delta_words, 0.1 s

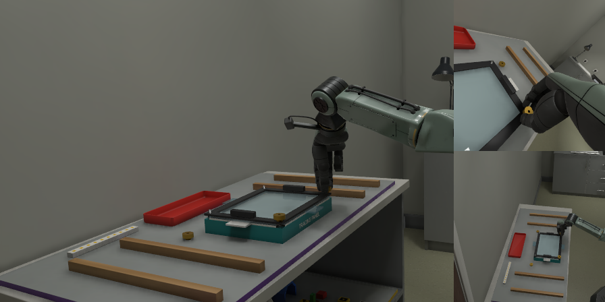R 231 289 1259, 1 100 -1, 16 0 99, 15, tips 21 39 148, 30 71 150, 7 74 149, -13 49 72. Base. Camera 370, -1 15 99, 100 6 0

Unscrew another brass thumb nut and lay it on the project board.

R right 2 away 1 tipaway 1 ccw 17 close 15t500516495i499493498m500492497r500501497 B500500500
